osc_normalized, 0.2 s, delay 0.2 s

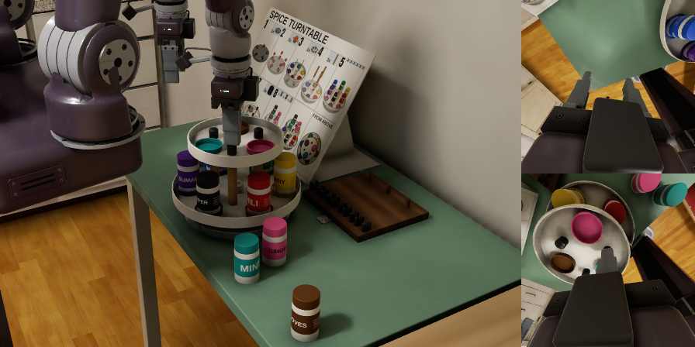R 339 -116 184, 0 0 -100, -74 -67 0, 0. L 410 197 200, 1 0 -100, -67 -74 0, 60. Base. Camera -275 -1000 704, 53 69 -48, 79 -61 0

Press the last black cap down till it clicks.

[-0.002, 0.001, -0.042, 0.000, 0.000, 0.000, 1.00, 0.000, 0.000, 0.000, 0.000, 0.000, 0.000, -0.27, 0.000, 0.000, 0.000]
